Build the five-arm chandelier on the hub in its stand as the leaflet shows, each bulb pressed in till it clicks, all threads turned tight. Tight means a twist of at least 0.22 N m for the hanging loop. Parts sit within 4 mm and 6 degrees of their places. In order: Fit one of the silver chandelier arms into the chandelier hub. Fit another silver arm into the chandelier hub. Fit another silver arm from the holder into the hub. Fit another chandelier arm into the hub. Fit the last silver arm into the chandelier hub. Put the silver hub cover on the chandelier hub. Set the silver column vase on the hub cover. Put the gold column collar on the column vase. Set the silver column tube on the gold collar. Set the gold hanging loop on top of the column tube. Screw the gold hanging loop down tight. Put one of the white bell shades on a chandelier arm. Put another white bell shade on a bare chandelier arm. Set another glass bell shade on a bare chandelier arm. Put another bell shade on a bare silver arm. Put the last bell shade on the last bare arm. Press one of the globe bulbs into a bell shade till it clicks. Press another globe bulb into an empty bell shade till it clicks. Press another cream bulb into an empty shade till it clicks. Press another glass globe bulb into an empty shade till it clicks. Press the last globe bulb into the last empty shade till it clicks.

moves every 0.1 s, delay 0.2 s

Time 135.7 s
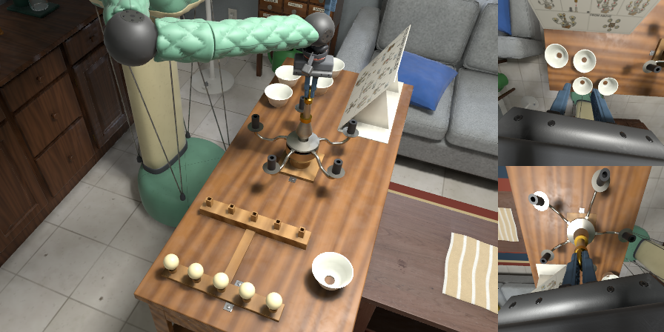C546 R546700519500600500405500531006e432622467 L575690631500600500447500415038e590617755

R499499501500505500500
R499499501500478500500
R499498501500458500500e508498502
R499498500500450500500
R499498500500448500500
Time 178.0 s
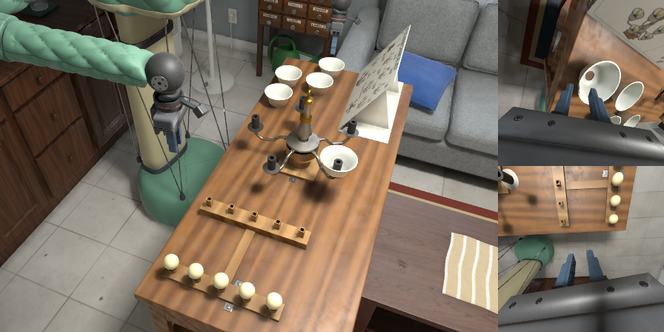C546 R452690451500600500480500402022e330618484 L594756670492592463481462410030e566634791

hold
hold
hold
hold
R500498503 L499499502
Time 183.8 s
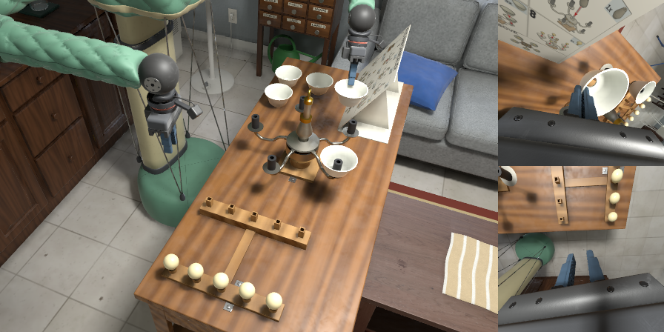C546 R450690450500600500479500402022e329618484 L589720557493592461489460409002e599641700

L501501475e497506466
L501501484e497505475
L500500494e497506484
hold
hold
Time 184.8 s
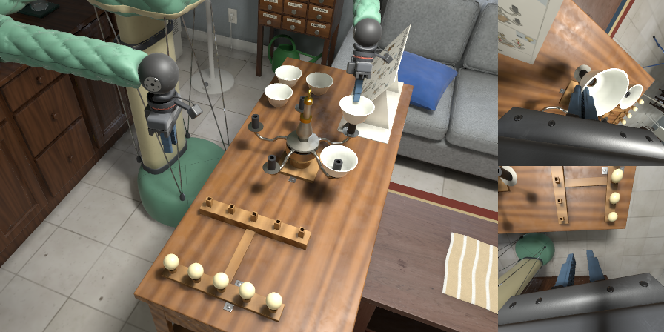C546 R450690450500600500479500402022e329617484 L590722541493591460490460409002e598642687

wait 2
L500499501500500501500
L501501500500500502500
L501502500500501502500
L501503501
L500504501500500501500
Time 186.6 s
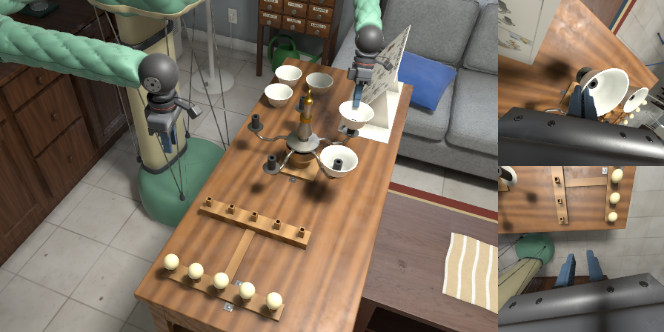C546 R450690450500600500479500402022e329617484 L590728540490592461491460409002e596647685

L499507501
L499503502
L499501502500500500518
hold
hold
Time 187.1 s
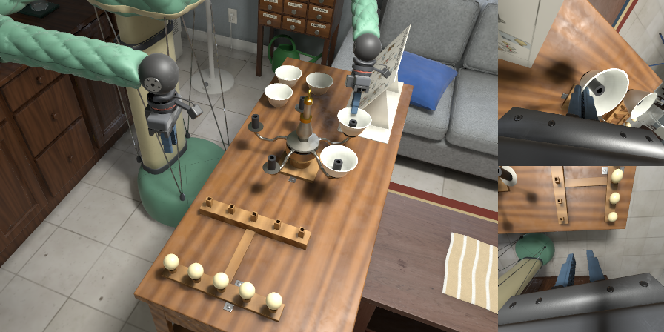C546 R451690450500600500479500402022e329617484 L590734540490592461491460409002e596650685

hold
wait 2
L500495503
L501491505
L501486507
L500484508
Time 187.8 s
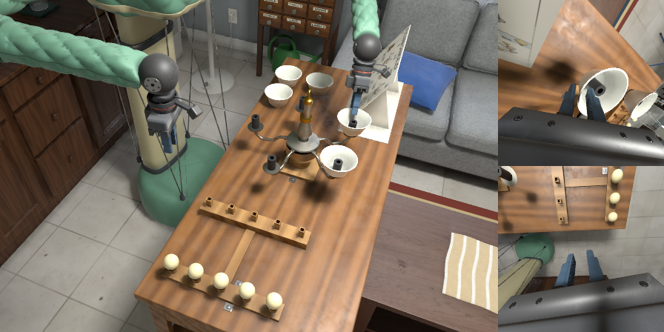C546 R451690450500600500479500402022e329617484 L590733541490592461491460409020e596649685

L500485511504500499500
L499490516509501498500
L494495527514502498500
L490500538516502497500
L488504547516502497500
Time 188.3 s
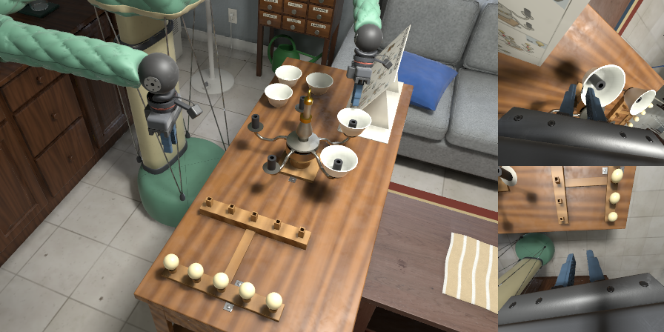C546 R450690451500600500479500402022e329617484 L590728547491595469489468406020e598642687

L486509552516502497500e503487507
L485512554515502497500
L484515553514502497510
L484518551513502497500
L484519550512502498500
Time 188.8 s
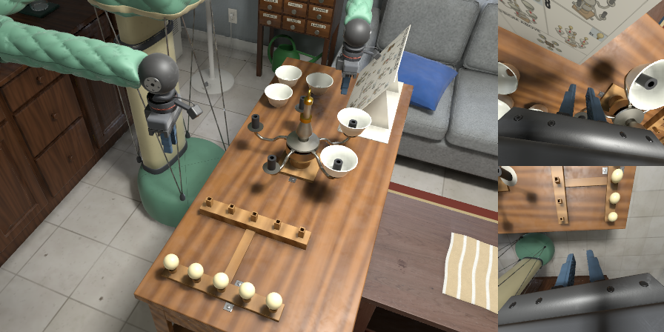C546 R450690451500600500479500402022e329618484 L583732572497600497485497401020e600636694

L483521550512502498500
L485522548512502497500
L486523545512502497500
L487523541512501497500
L489523535512501497500
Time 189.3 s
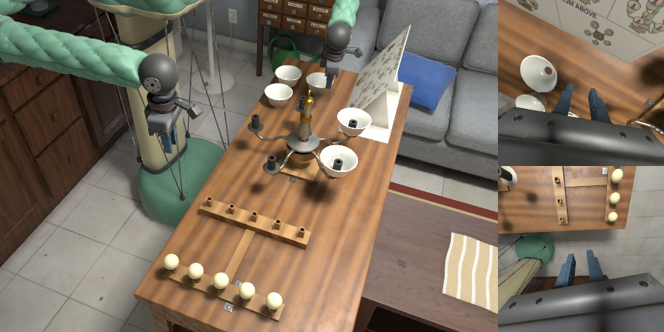C546 R450690450500600500479500402022e329618484 L576744597503598519481519404030e599638700

L492520525510501498500
L495516516508501498500
L498511509506501498500e499505484
L499505504e499503487
Le499502491
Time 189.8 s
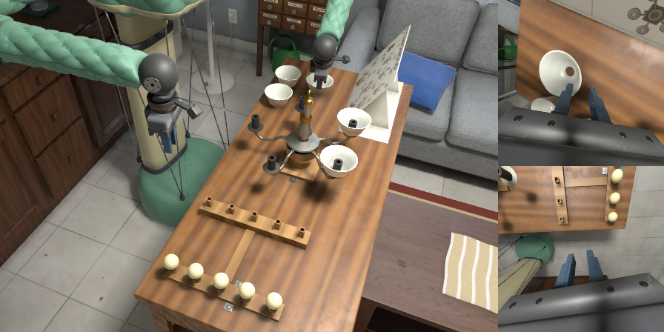C546 R450690450500600500479500402022e329618484 L572755611508593536481537409030e599642697

hold
hold
hold
hold
hold
hold
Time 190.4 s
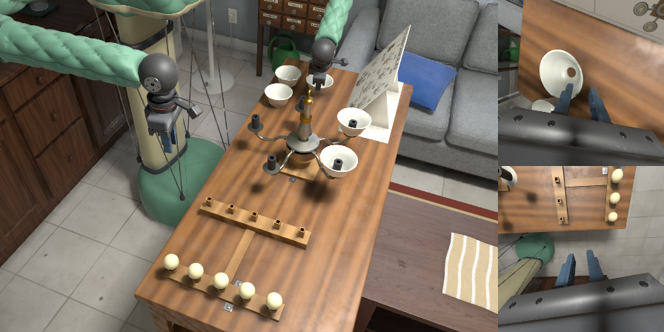C546 R450690450500600500479500402022e329617484 L572756611508592537481538410030e599641696

hold
L500504504
L501510506
L501514508
L501514508
L501512507
L501508505
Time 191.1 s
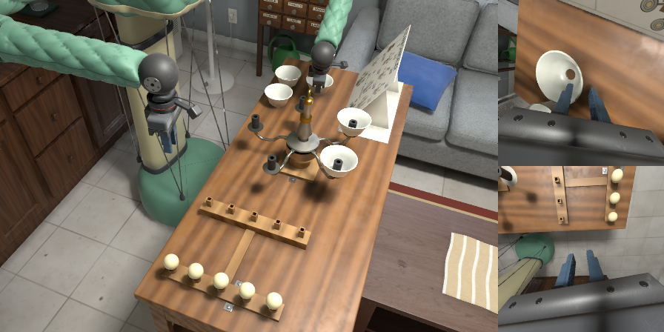C546 R450690450500600500479500402022e329617484 L572761614508592537481538410030e598644697

L500504503
hold
hold
L500498501500500500470
hold
L500499501
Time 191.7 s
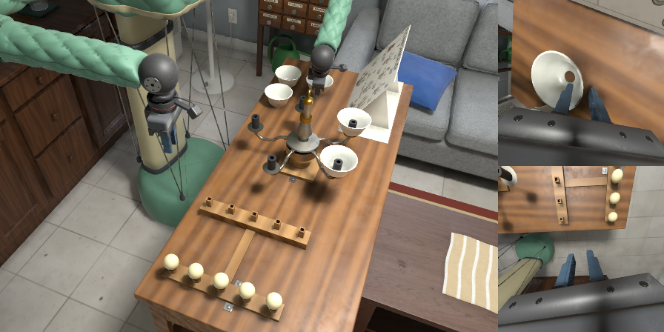C546 R450690450500600500479500402022e329617484 L572764615508592537481538410030e598646697

hold
hold
hold
L499494501
L499487500
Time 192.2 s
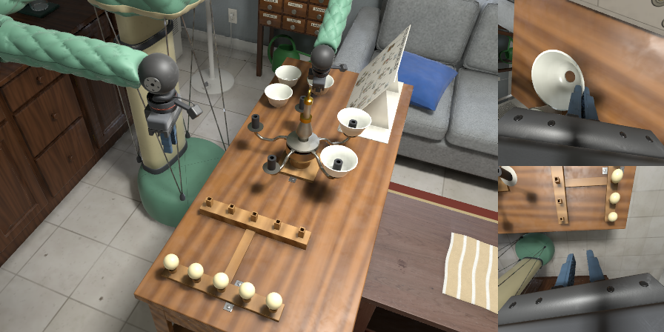C546 R450690450500600500479500402022e329617484 L573764615509592538481539410002e598646697

L497481494
L493477486
L488471476500500500500
L484466467
L482463462
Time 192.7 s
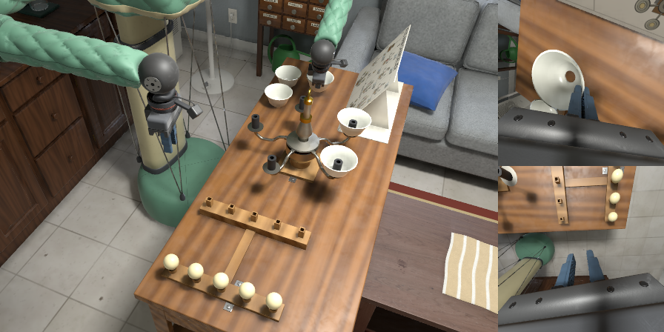C546 R450690451500600500479500402022e329617484 L569752607508593537481538409002e599642694

L482463462e498488461
L482462460e497487459
L482463461e496488461
L481464459499500500500e494489459
L482466460
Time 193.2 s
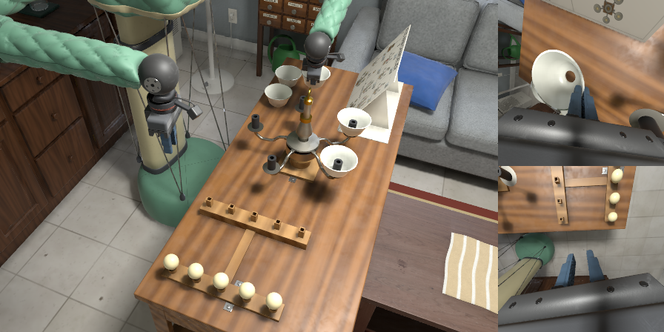C546 R450690450500600500479500402022e329618484 L560735587508593537481538409002e598634676

L480468457
L480472456500502500500
L480478454499505500500
L481486456499508500500
L485495466499511500500
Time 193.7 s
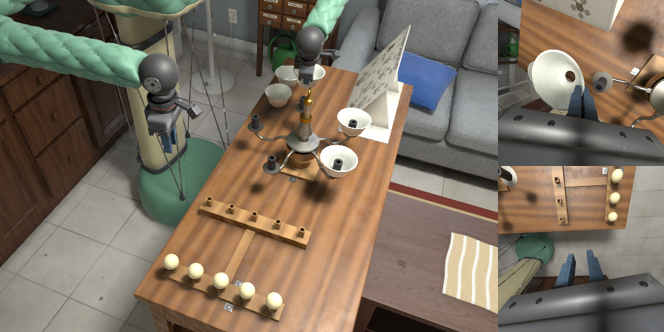C546 R450690450500600500479500402022e329618484 L550720563509593536478537410002e592629655

L492503479499512500500
L497505491499510500500
L499503498499507500500
hold
hold
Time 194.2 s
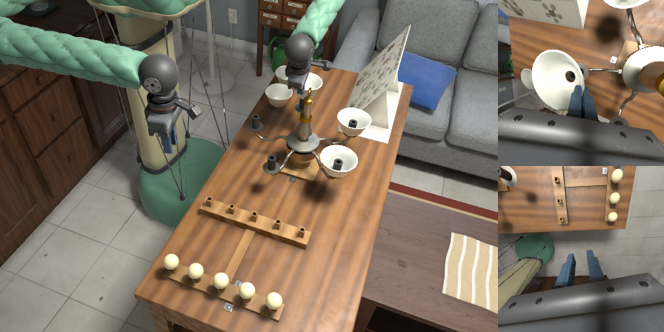C546 R451690450500600500479500402022e329618484 L545720552515593532462536415002e588629644

hold
L499499501
hold
hold
hold
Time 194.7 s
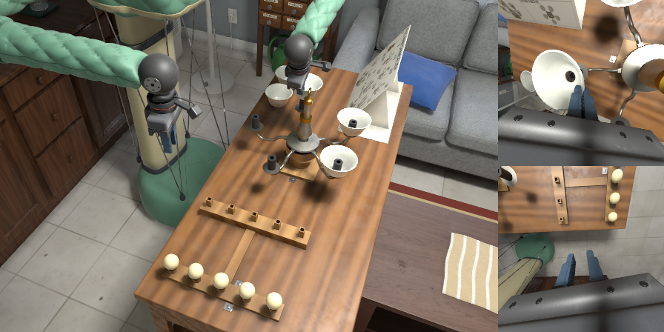C546 R450690450500600500479500402022e329618484 L545721552515593532461536415002e588629644

hold
hold
L500498501501500499500
L499499502500500499500
L498501502499501498500
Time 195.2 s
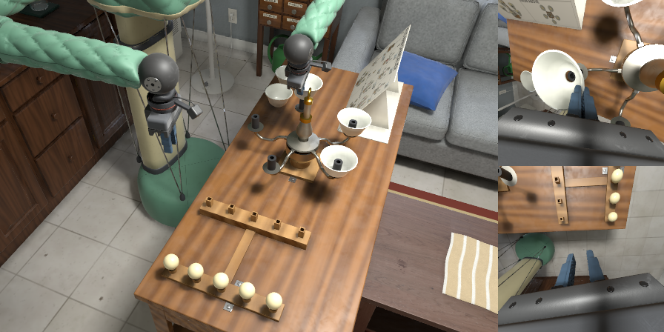C546 R450690451500600500479500402022e329618484 L545721552516593532462536415002e587629643

L499503503499501498500
L498504502
L499504502500500499500
L499504502
L499503502
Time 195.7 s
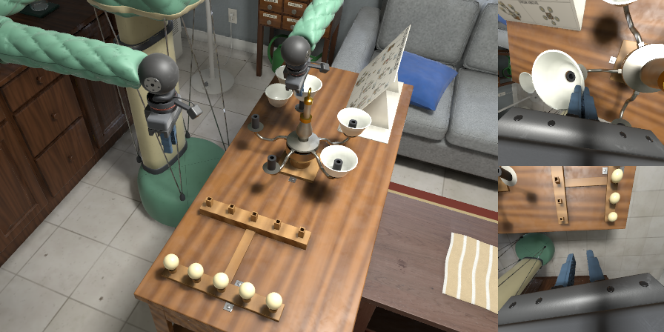C546 R450690450500600500479500402022e329618484 L545723552518593531462536415002e587630643

hold
L500499501
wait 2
L499504501
L500510501
L500514501
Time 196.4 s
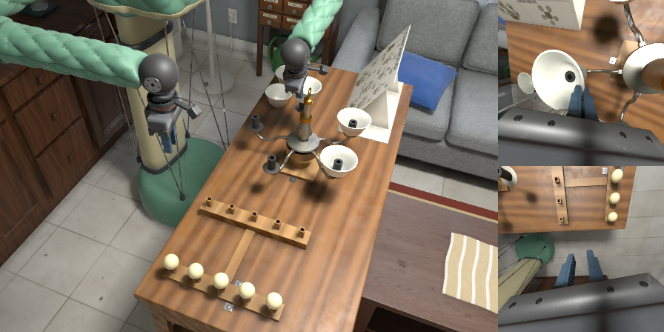C546 R450690450500600500479500402022e329618484 L545724552519593531462536415002e587631642

L500514500
L499513501
L499509501
L499504501
L499501502499500500518
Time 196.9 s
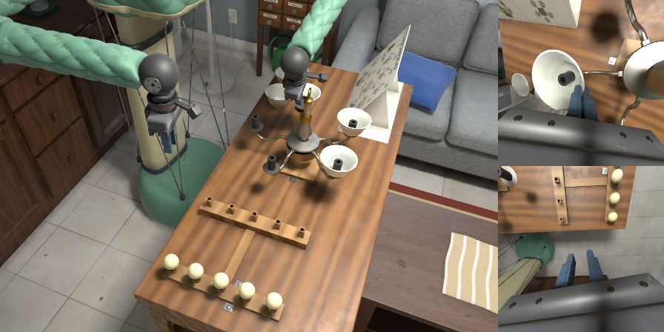C546 R451690450500600500479500402022e329618484 L545732552518593531462536415002e586635641

L500499502
hold
hold
hold
hold
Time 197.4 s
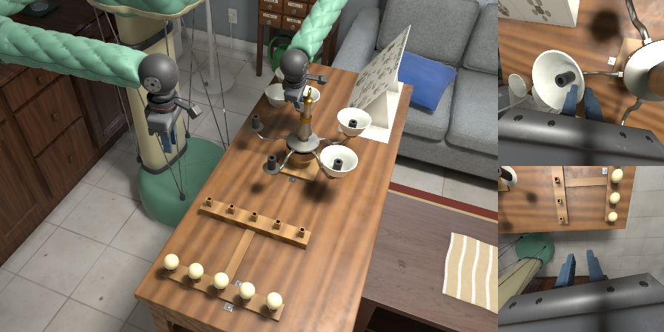C546 R450690450500600500479500402022e329618484 L545733552518593531462535415020e586636642

L499495500
L498491499
L497486497
L495483497
L490478501501500500500
L485477509501499500500
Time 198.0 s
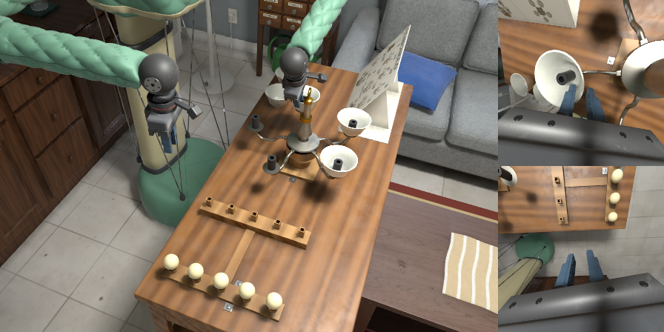C546 R450690450500600500479500402022e329618484 L544730550518593531462536415020e586633641

L478484523501498501500
L473495537501498501510
L473510546501498501500
L479522548501498501500
L485531546
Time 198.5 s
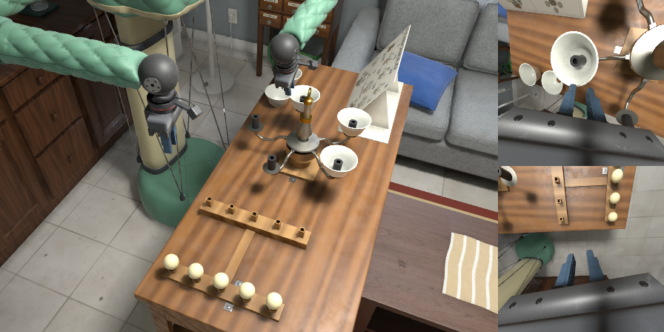C546 R450690450500600500479500402022e329618484 L533723561517593532463537414028e589632646

L489535543501499501500
L492538539
L493539537501499501500
L496535529501499500500
L497531523
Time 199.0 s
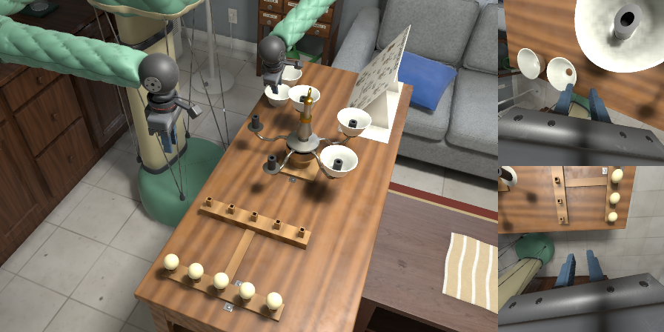C546 R451690450500600500479500402022e329618484 L527742584515593534465537414030e591644658

L498523513
L499516507
L500508503
L500502502
hold
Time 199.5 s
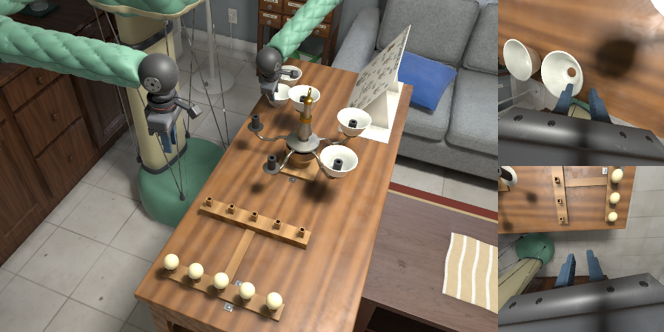C546 R450690450500600500479500402022e329618484 L526755592515592535465538414030e590651661

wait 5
L500499501
hold
hold
hold
hold
L500504504500499501500
L501510506
L502514508500500500500e497506497
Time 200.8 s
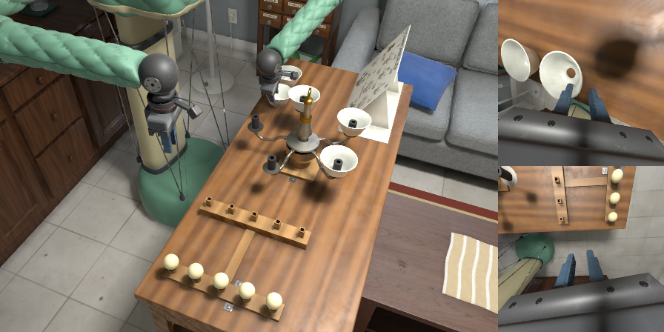C546 R450690450500600500479500402022e329618484 L526756592515592535465538414030e590651662

L502514507
L502511506
L501509505
hold
hold
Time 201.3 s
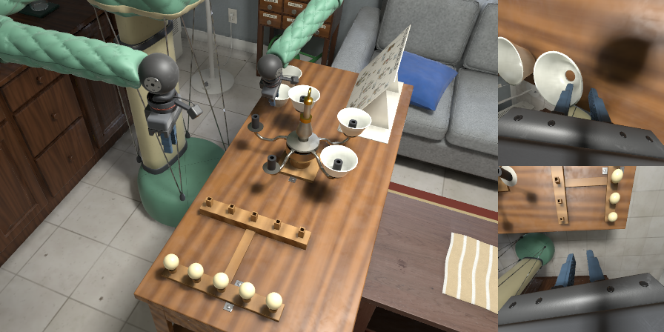C546 R450690450500600500479500402022e329618484 L527763595514592535466538414030e590654663

L500499501500500500470
hold
hold
hold
hold
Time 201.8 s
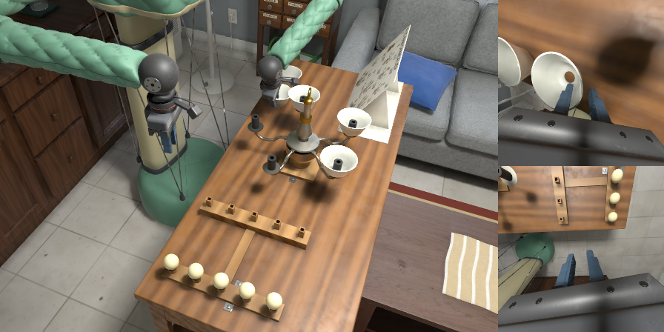C546 R450690450500600500479500402022e329618484 L527764595514592536465538414013e590654663

hold
hold
hold
L499493501
L499487500
L498481495
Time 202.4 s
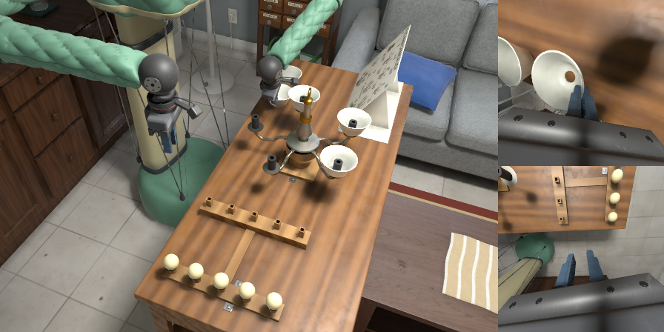C546 R450690450500600500479500402022e329618484 L527763595514592536466538414003e590654663

L494477488
L490471479
L488467472
L486465467
L486464466500500499500
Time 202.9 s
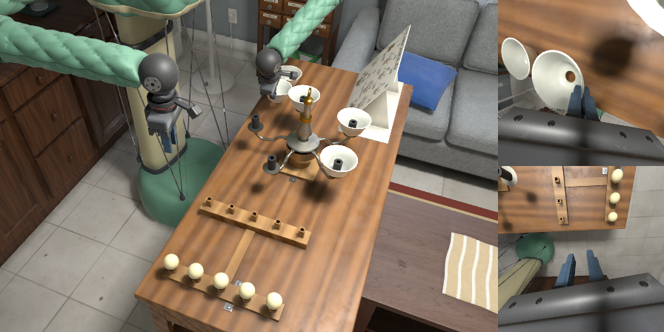C546 R450690450500600500479500402022e329618484 L524750586514592535465538414003e589648656

L485463464
L485464463
L485466463
L485467462
L486469461
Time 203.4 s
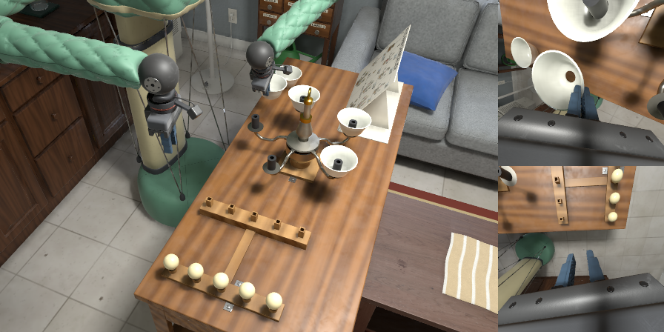C546 R450690450500600500479500402022e329618484 L516732566515592536466538414003e584640639

L485471459500501499500
L485473458
L485476457
L486483457
L487491458
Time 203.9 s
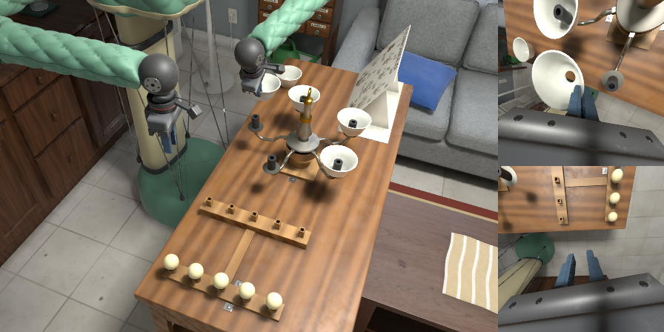C546 R450690450500600500479500402022e329618484 L508717543516592536465539415003e573634621

L489501465499500499500
L492509474
L495513485
L497511493500501499500
L500506499
